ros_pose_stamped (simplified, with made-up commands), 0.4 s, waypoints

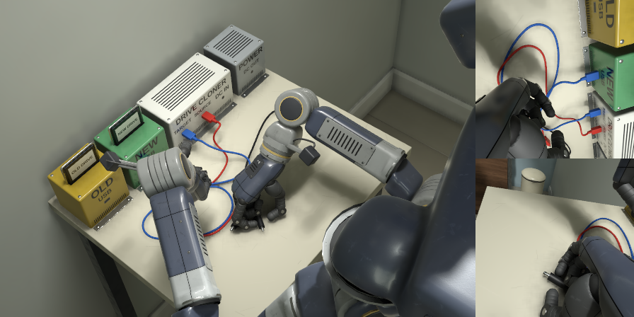R 407 50 -2, -30 15 -94, 45 89 0, 10, tips 18 29 106, 18 65 108, 6 44 74, -10 40 66, -22 39 60. L 552 77 119, 46 -84 -30, 6 -31 95, 10, tips 18 -29 106, 18 -65 108, 6 -43 74, -10 -41 66, -22 -39 60. Base. Camera -90 576 1112, 45 -43 -78, -76 -65 -7
right_pose: {position: {x: 0.4066, y: 0.0498, z: -0.0016}, orientation: {x: -0.229, y: -0.958, z: -0.038, w: 0.167}}
right_gripper: {position: 0.0100}
right_thumb: {thumb_x: 0.0175, thumb_y: 0.0291, thumb_z: 0.1062}
right_index: {index_x: 0.0175, index_y: 0.0647, index_z: 0.1076}
right_middle: {middle_x: 0.0062, middle_y: 0.0435, middle_z: 0.0745}
right_ring: {ring_x: -0.0097, ring_y: 0.0401, ring_z: 0.0663}
right_little: {little_x: -0.0215, little_y: 0.0394, little_z: 0.0599}
left_pose: {position: {x: 0.5521, y: 0.0774, z: 0.1188}, orientation: {x: 0.791, y: 0.160, z: 0.175, w: 0.563}}
left_gripper: {position: 0.0102}
left_thumb: {thumb_x: 0.0177, thumb_y: -0.0287, thumb_z: 0.1061}
left_index: {index_x: 0.0179, index_y: -0.0647, index_z: 0.1077}
left_middle: {middle_x: 0.0063, middle_y: -0.0431, middle_z: 0.0741}
left_ring: {ring_x: -0.0103, ring_y: -0.0405, ring_z: 0.0656}
left_little: {little_x: -0.0216, little_y: -0.0389, little_z: 0.0598}
base: {forward: 0.0000, left: 0.0000, turn_left: 0.000}

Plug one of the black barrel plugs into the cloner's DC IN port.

right_pose: {position: {x: 0.4085, y: 0.0487, z: -0.0044}, orientation: {x: -0.255, y: -0.951, z: -0.044, w: 0.167}}
right_gripper: {position: 0.0027}
right_thumb: {thumb_x: 0.0175, thumb_y: 0.0342, thumb_z: 0.1062}
right_index: {index_x: 0.0185, index_y: 0.0597, index_z: 0.1076}
right_middle: {middle_x: 0.0062, middle_y: 0.0435, middle_z: 0.0746}
right_ring: {ring_x: -0.0097, ring_y: 0.0408, ring_z: 0.0660}
right_little: {little_x: -0.0214, little_y: 0.0395, little_z: 0.0600}
left_pose: {position: {x: 0.5522, y: 0.0773, z: 0.1187}, orientation: {x: 0.791, y: 0.161, z: 0.175, w: 0.563}}
left_gripper: {position: 0.0103}
left_thumb: {thumb_x: 0.0177, thumb_y: -0.0285, thumb_z: 0.1061}
left_index: {index_x: 0.0179, index_y: -0.0647, index_z: 0.1076}
left_middle: {middle_x: 0.0062, middle_y: -0.0432, middle_z: 0.0741}
left_ring: {ring_x: -0.0103, ring_y: -0.0404, ring_z: 0.0656}
left_little: {little_x: -0.0209, little_y: -0.0395, little_z: 0.0594}
base: {forward: 0.0000, left: -0.0002, turn_left: 0.000}
